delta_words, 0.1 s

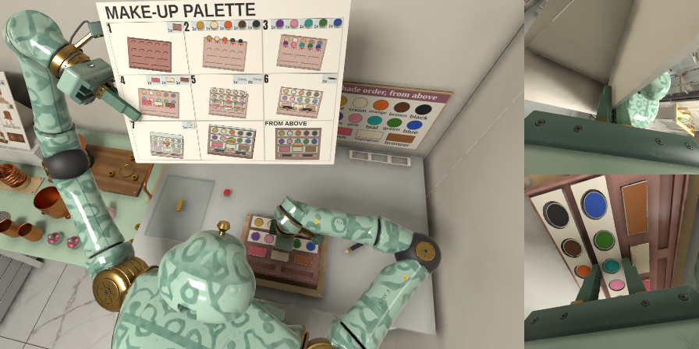R 16 884 301, -9 100 3, -20 2 -98, 35. L -274 439 414, 72 59 -37, -4 -49 -87, 3. Base. Camera 935, -4 86 52, 100 5 0

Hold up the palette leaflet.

R right 1 down 4 near 9 tipaway 0 close 15 L left 1 up 2 tipright 1 close 3 B500500500
